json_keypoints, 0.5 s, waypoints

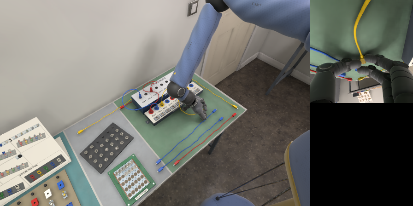R 349 -560 13, -47 -33 -82, 30 -93 21, 0, tips 0 -11 159, 15 16 162, -15 0 155. Base. Camera 494 119 921, 15 -60 -79, -98 -20 -4
{"arm": {"points": [405.6, -520.2, 110.7, 346.1, -550.8, 10.5, 352.1, -569.4, 14.7], "thumb": [0.0, -11.3, 158.6], "index": [15.2, 16.4, 161.7], "middle": [-15.2, 0.0, 155.4]}, "base": [0.0, 0.0, 0.000]}

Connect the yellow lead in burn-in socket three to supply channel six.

{"arm": {"points": [405.7, -520.2, 190.6, 346.1, -550.8, 90.5, 352.1, -569.4, 94.7], "thumb": [0.0, 8.1, 144.9], "index": [15.2, -8.6, 146.7], "middle": [-15.2, -8.0, 150.5]}}
